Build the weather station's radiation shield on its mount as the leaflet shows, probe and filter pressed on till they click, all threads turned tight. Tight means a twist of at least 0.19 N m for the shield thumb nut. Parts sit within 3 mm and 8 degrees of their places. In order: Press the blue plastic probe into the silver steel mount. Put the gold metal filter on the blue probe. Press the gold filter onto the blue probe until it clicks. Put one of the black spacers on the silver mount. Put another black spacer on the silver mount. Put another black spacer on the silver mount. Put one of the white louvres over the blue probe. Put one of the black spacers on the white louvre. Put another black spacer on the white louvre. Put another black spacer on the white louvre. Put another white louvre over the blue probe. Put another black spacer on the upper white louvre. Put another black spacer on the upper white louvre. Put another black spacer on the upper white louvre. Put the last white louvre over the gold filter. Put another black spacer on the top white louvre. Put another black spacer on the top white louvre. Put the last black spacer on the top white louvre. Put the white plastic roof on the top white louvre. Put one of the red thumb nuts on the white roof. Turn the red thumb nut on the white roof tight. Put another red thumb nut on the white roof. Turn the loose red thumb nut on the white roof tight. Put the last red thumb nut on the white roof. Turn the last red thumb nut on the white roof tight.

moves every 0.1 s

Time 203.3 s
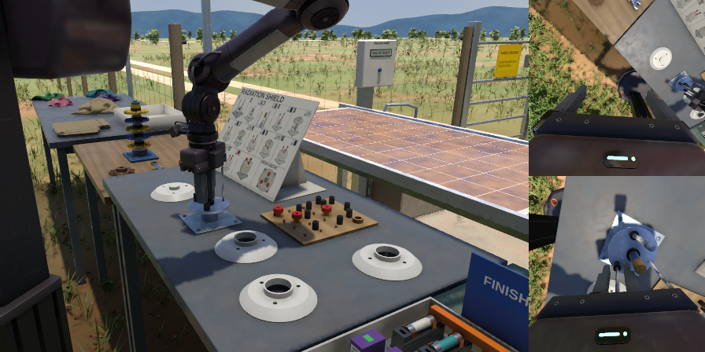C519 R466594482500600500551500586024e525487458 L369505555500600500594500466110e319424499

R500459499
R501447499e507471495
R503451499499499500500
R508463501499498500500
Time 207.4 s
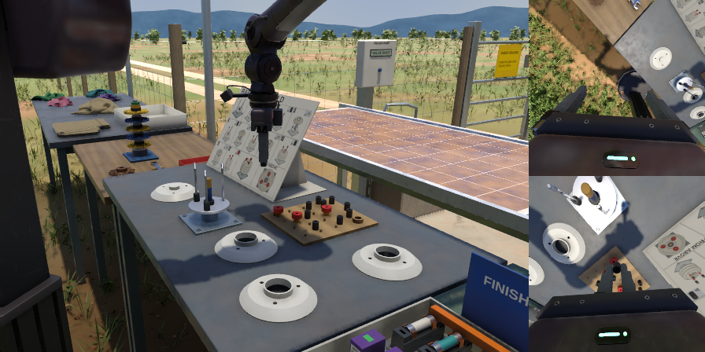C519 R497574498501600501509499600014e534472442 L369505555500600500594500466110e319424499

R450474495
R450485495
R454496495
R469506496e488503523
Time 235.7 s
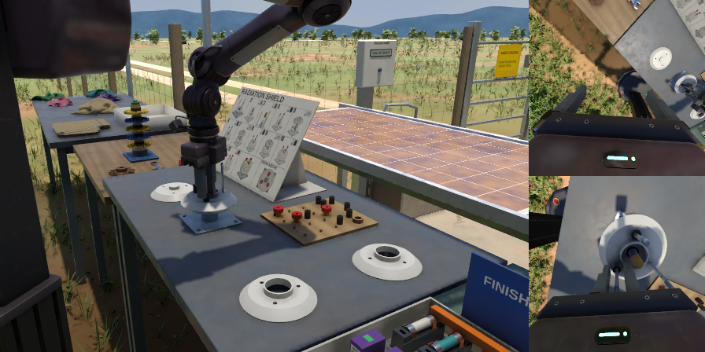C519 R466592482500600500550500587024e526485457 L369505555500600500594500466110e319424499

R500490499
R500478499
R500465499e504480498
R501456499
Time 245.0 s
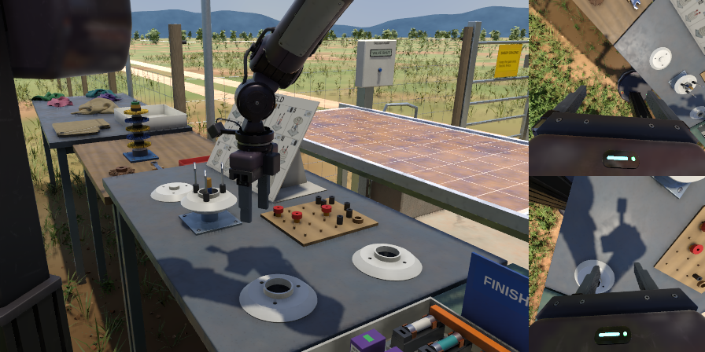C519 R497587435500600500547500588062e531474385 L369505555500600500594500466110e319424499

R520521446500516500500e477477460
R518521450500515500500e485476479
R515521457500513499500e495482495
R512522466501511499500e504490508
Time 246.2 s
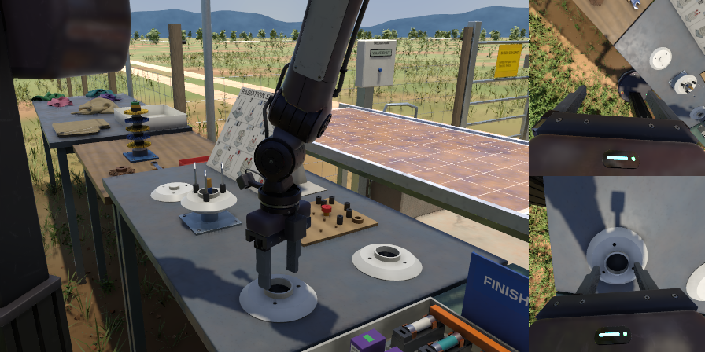C519 R506603410500600500569500573062e528466380 L369505555500600500594500466110e320424499

R498500501
R498500502
hold
hold
hold
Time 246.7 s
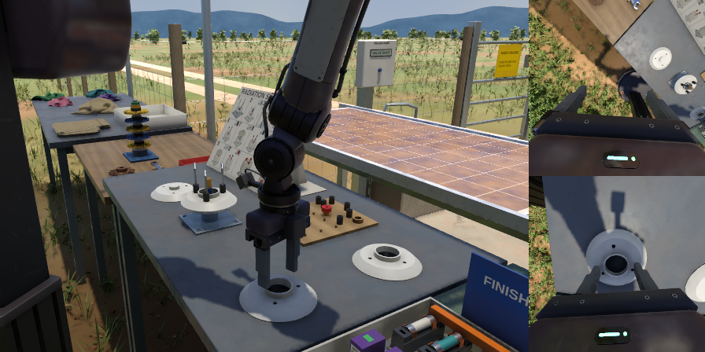C519 R506603410500600500569500573062e528466381 L369505555500600500594500466110e320424499

R499504498500497500500
R499510498500495500500
R500512499500496500500
R500510499500498500484
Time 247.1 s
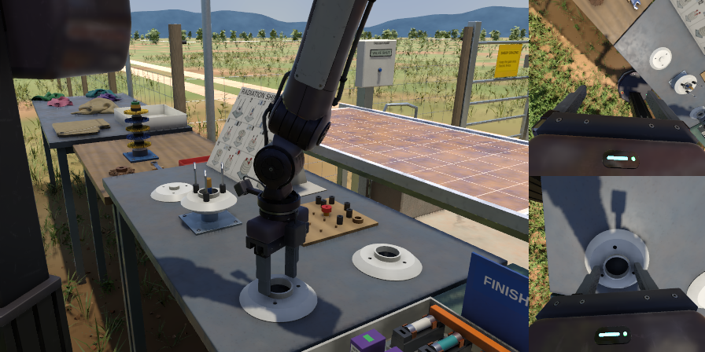C519 R506606410500600500565500576062e530469384 L369505555500600500594500466110e320424499

R499506499
R499503499
hold
hold
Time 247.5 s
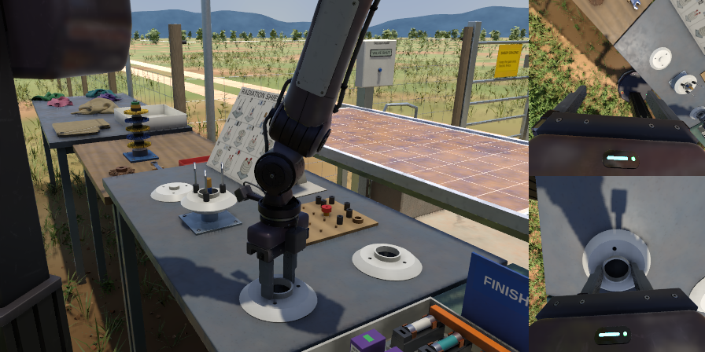C519 R506608410500600500564500576050e531471385 L369505555500600500594500466110e320424499

hold
R499500499
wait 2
R499491499
R498480501e494485491
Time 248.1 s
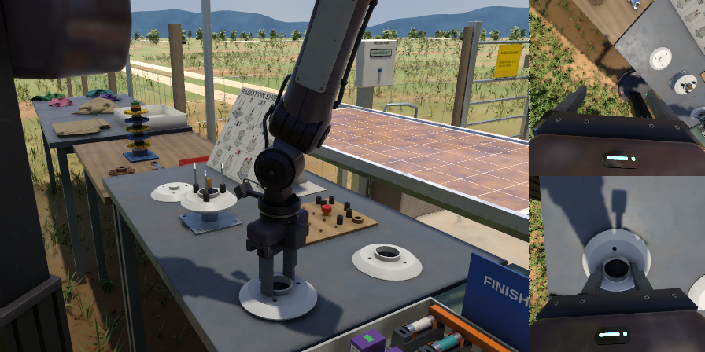C519 R506606410500600500564500577050e530469384 L369505555500600500594500466110e320424499

R493469512e491480486
R487462524500499500500
R481463536500497499500
R477467543500497500500
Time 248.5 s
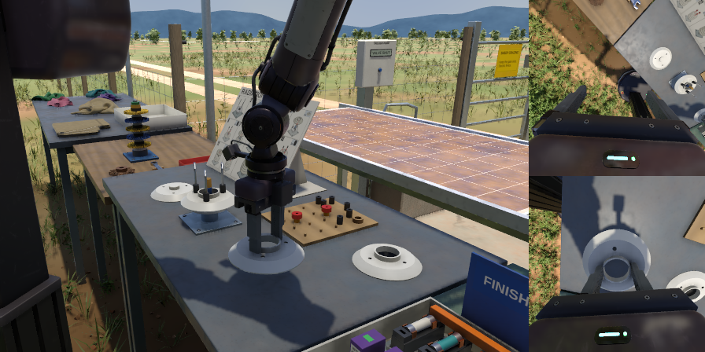C519 R499590422500600500562500578050e527463379 L369505555500600500594500466110e320424499

R477469547500497500500
R477470546500497500500
R477471545500497500500
R477472545500497500500
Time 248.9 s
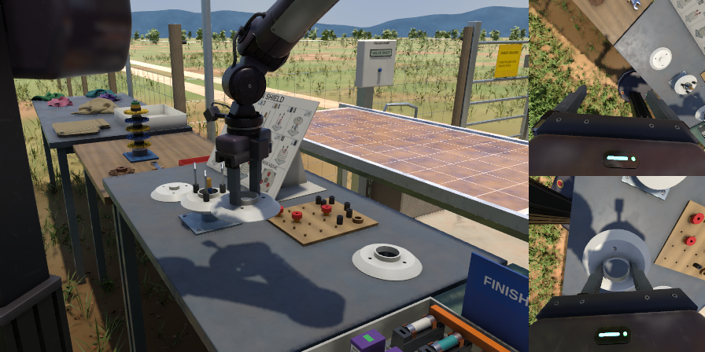C519 R489577444500600501559500581050e533473390 L369505555500600500594500466110e320424499

R475475547500497500500
R475479548499497500500
R474484550499498500500e502517580
R473489551500498500500e494500582
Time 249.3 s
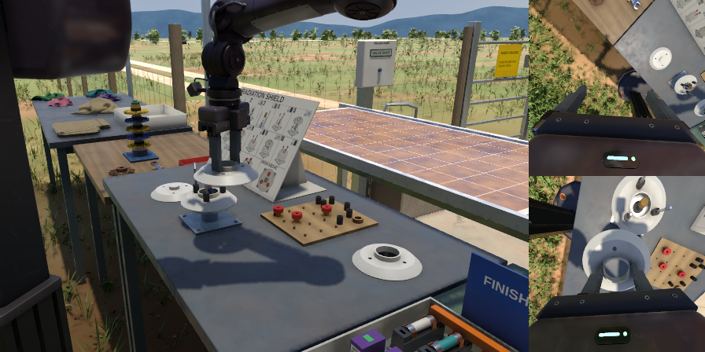C519 R479569466499600500555500583050e537484420 L369505555500600500594500466110e320424499

R473493551500497499500e487486580
R473498550500496500500e481479571
R476504544501496500500e479479557
R481509535e478484544
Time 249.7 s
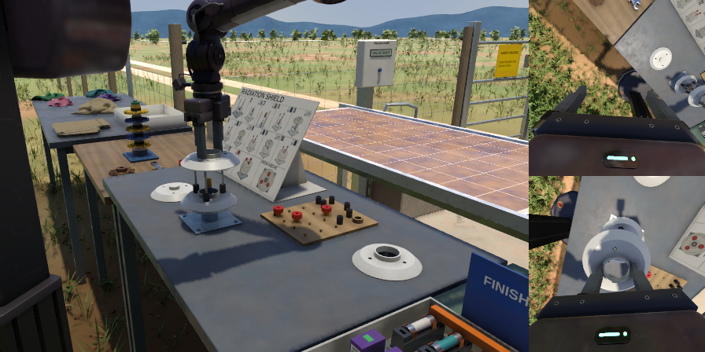C519 R468569487500600500551500586050e529477452 L368505556500600500594500466110e319424499

R489513521
R496515509
R499510501500499501500
hold
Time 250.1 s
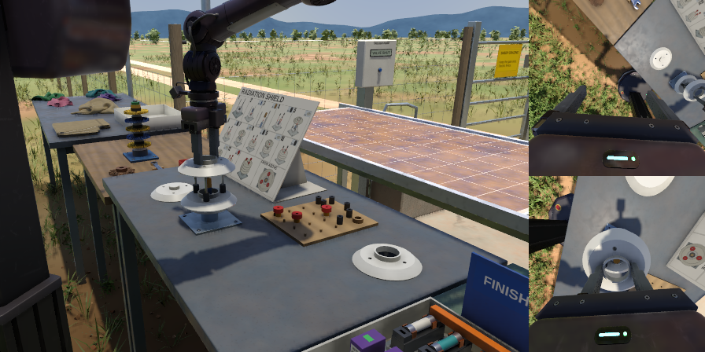C519 R466574492500600500550500586050e525477459 L368505555500600500594500466110e319424499

hold
hold
hold
hold
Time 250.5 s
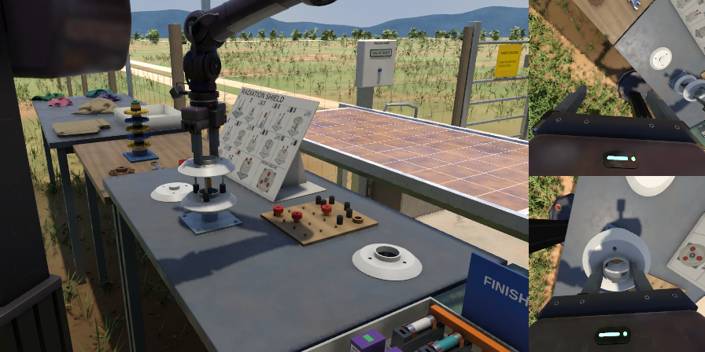C519 R466574492500600500550500586050e525477459 L368505555500600500594500466110e319424499

R501499498
hold
hold
hold
hold
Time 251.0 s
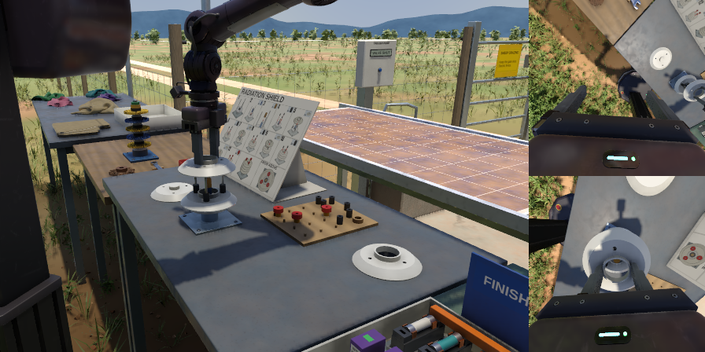C519 R466574492500600500550500586050e525477459 L369505555500600500594500466110e319424499

R500500499
R500501499
R500502499
hold
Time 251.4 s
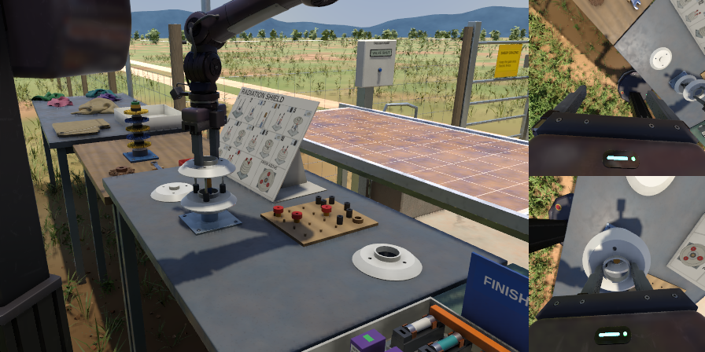C519 R466575492500600500550500586050e525477459 L369505555500600500594500466110e319424499

R500501499
R500501498
R500502498
R500503499
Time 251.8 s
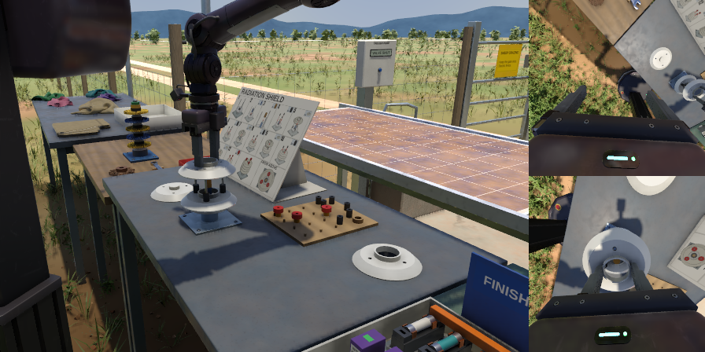C519 R466576492500600500550500586050e525478459 L369505555500600500594500466110e319424499

hold
hold
hold
R500506498
R500514498
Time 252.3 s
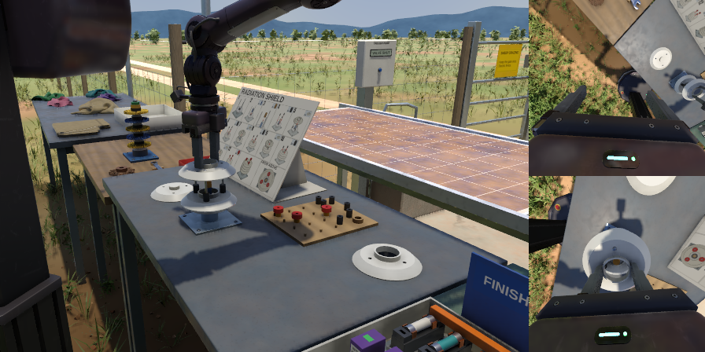C519 R466577492500600500550500586050e525479459 L368505555500600500594500466110e319424499

R501521499
R501525499
R500521499
R500513499501500500511e495506504
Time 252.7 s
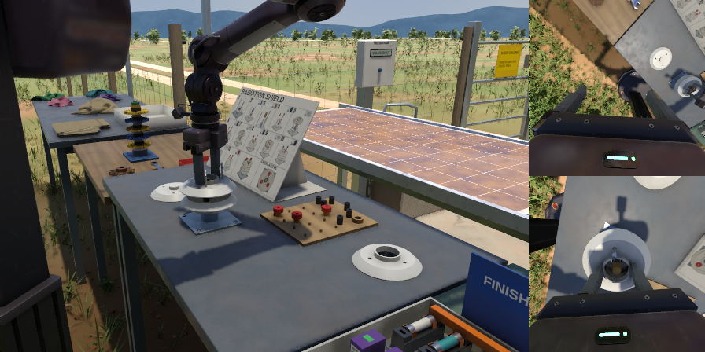C519 R466587492500600499550501586050e524484460 L369505556500600500594500466110e319424499

R500506499e498500503
R500502499
R500501498
hold
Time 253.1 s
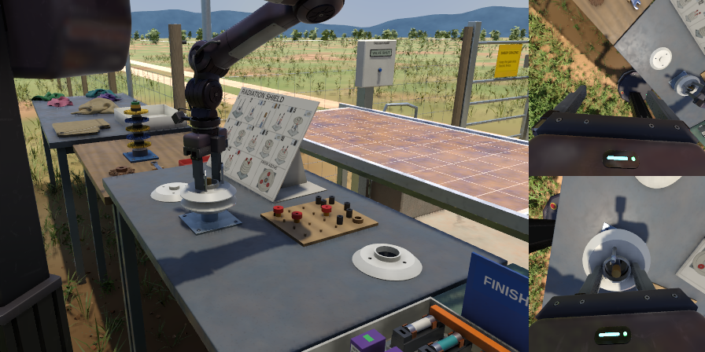C519 R466589492500600500550500586061e523484460 L368505555500600500594500466110e319424499

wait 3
R500499499
hold
hold
R500489499
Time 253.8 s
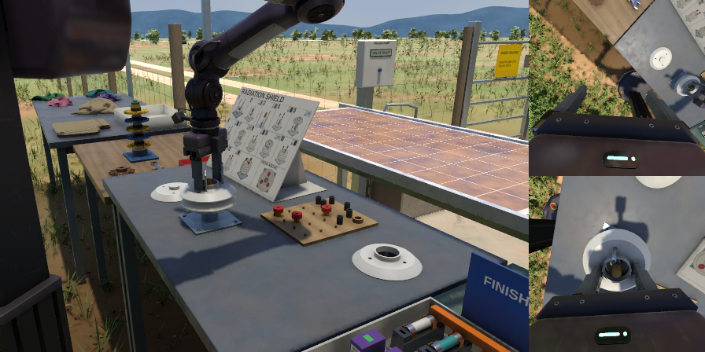C519 R466589492500600500550500586061e523484460 L368505555500600500594500466110e319424499

R500477499
R501467499
R505462500
R520470505500502500500
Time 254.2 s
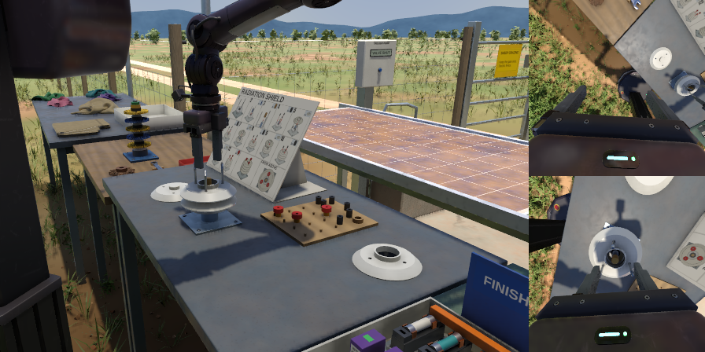C519 R468574492500600501550500586061e526478458 L368505555500600500594500466110e319424499

R536484510499504500463
R550497515499506500500e513492477
R559505518500506500500e510495479
R561513519500506500500e507500484
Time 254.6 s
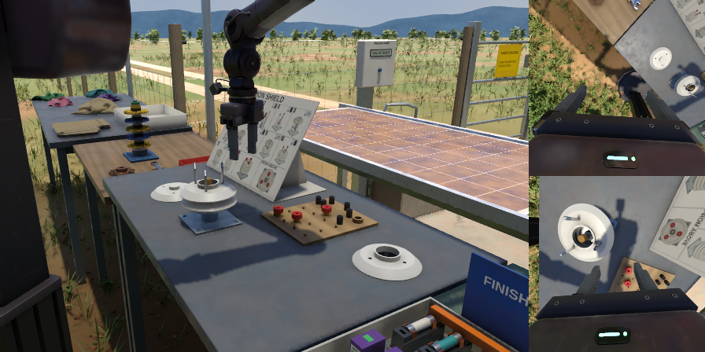C519 R491574500499600499558501582056e531474448 L369505555500600500594500466110e319424499

R559519518500507499500
R556523517501507499500
R555527517501506499500
R554528517501505500500
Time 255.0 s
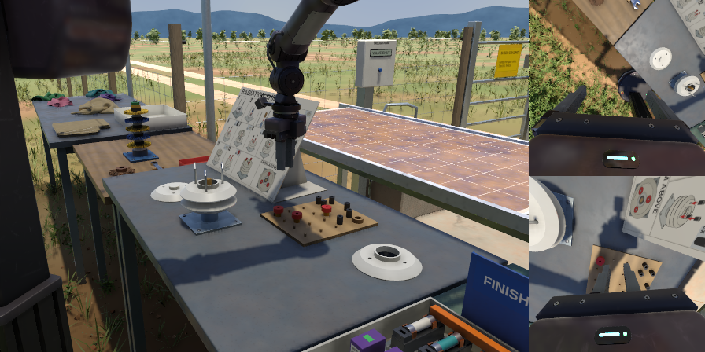C519 R516585508500600500565501576024e532477445 L369505555500600500594500466110e319424499

R552528516501505500500
R545528514500505499500
R535527511500504499500
R521525507e487514519
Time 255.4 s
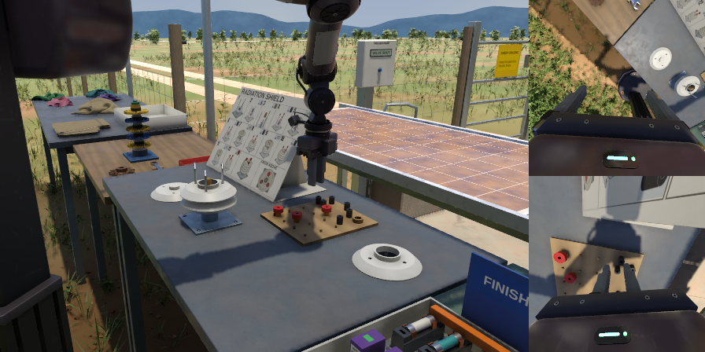C519 R535598514500600499570501571024e529484452 L369505555500600500594500466110e319424499

R509521503501501499500
R502511501
hold
hold
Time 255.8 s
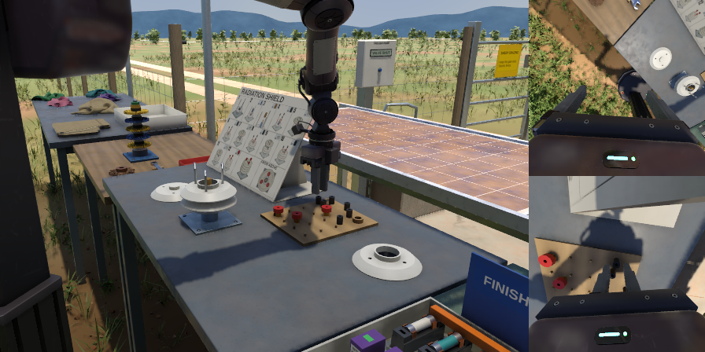C519 R536602514500600500571500571024e526487455 L369505555500600500594500466110e319424498

hold
R499504499
R498508499
R498510499
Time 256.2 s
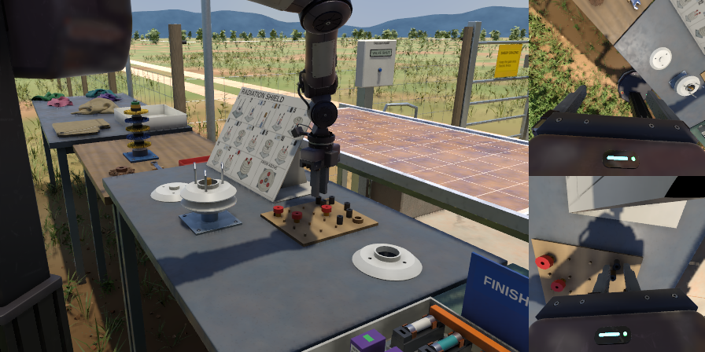C519 R536605514500600500571500571024e526489455 L369505555500600500594500466110e319424499

R499509499500500500476
R499505499
R499502499
hold
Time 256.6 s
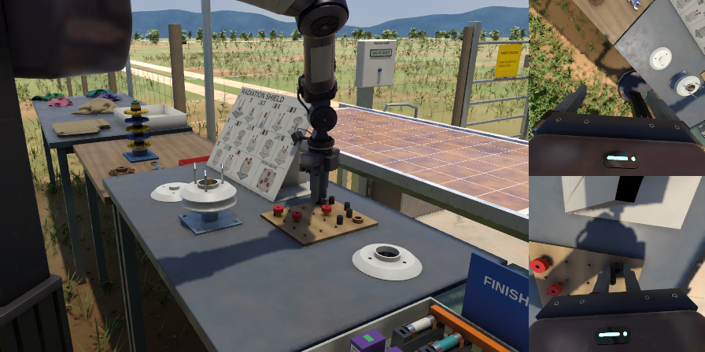C519 R536607514500600500571500571020e525491456 L369505555500600500594500466110e319424498

hold
hold
hold
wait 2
R500490499
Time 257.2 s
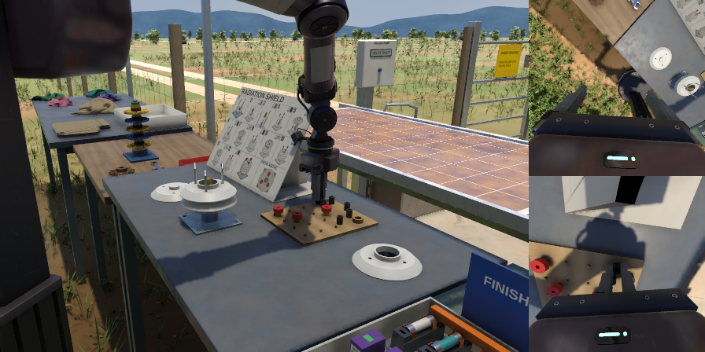C519 R536607514500600500571500571013e524491456 L369505555500600500594500466110e319424499

R498479498
R488468496
R476461493
R463461490
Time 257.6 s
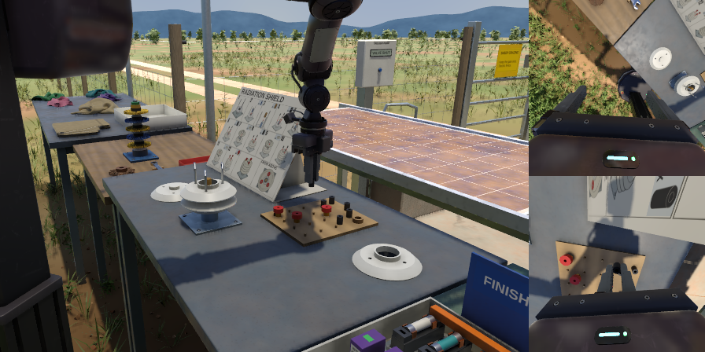C519 R529592513501600501571499571013e529483451 L369505555500600500594500466110e319424498

R454465487e507483490
R449468487e504486494
R448470487e501489499
R448471487e499491503
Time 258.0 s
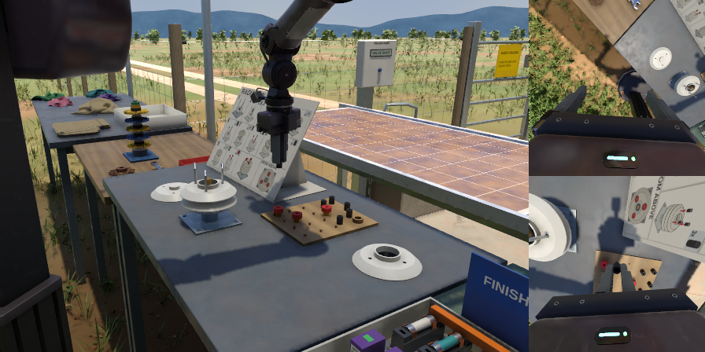C519 R507578508501600501571499571013e532477446 L369505555500600500594500466110e319424498

R447474487e497492508
R445479486e494496514
R443482486e492497518
R442487486e487497526
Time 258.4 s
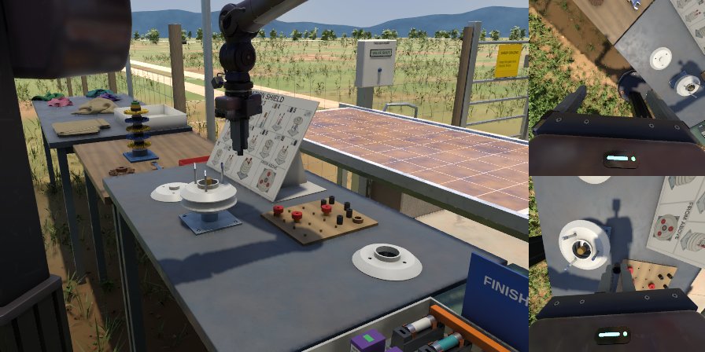C519 R482570502501600500571499571013e530474451 L369505555500600500594500466110e319424499

R443492486e482493532
R448497486e480495533
R455503488e480502529
R469509491e485508520
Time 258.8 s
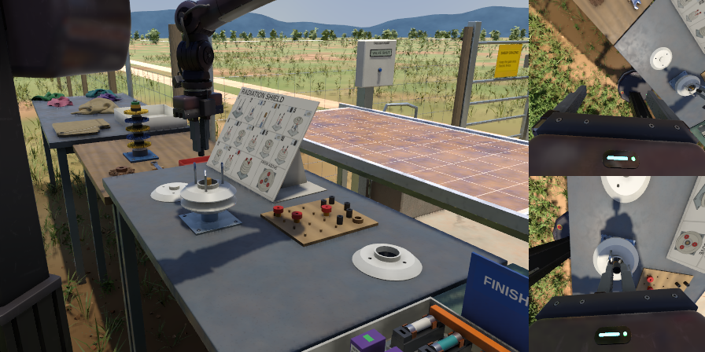C519 R460570497501600500571499571013e521473464 L368505555500600500594500466110e319424499

R484510495e491508511
R495507497
hold
hold
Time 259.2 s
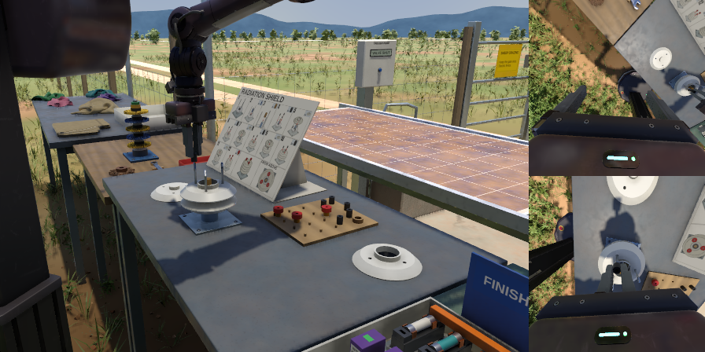C519 R458572496500600500571500571013e519475467 L369505555500600500594500466110e319424499

hold
R500500499
R500501499
R500501499
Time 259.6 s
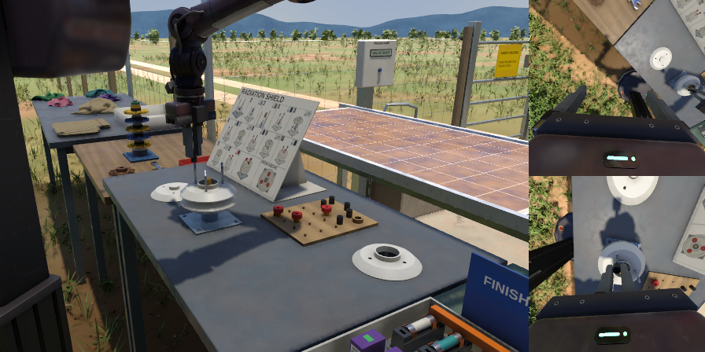C519 R458573496500600500571500571013e519475467 L368505555500600500594500466110e319424499

R501501499
R501501499
R501502499
R500502499
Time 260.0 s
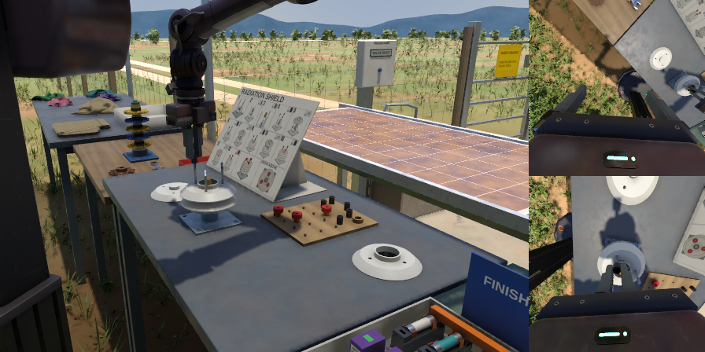C519 R458573496500600500571500571013e519476467 L368505555500600500594500466110e319424499

R500503499
hold
hold
hold
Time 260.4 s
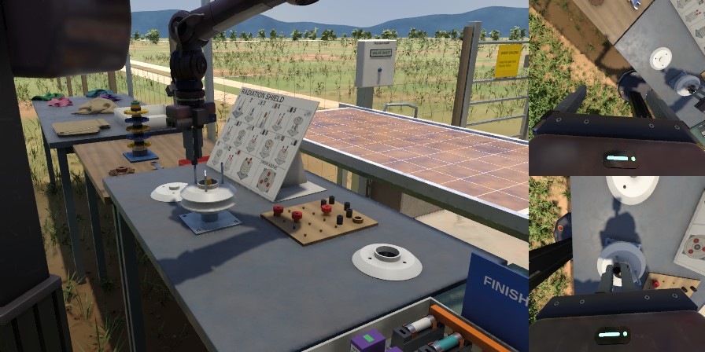C519 R458574496501600500571500571013e519476468 L368505555500600500594500466110e319424499

R500506499
R500513499
R500520498
R500524499
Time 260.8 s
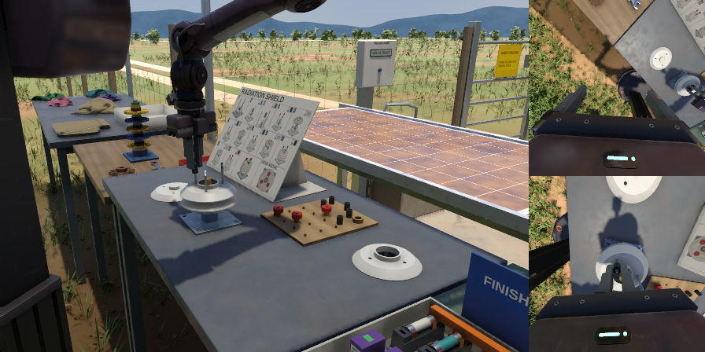C519 R458581496500600500571500571013e518479468 L368505555500600500594500466110e319424499

R500520499
R500512499500500501511
R500506499
R500503499
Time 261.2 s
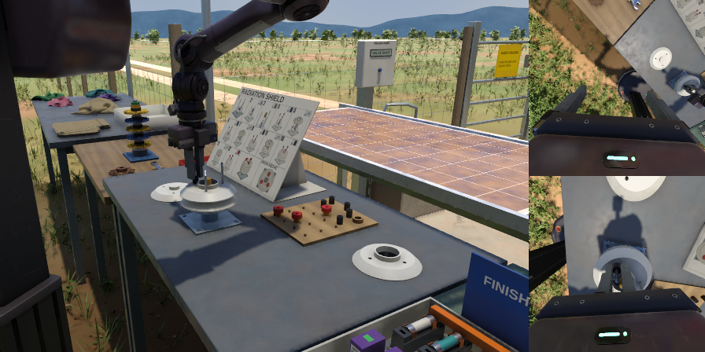C519 R458586497500600500571501571021e517483468 L369505555500600500594500466110e319424499

hold
hold
hold
hold
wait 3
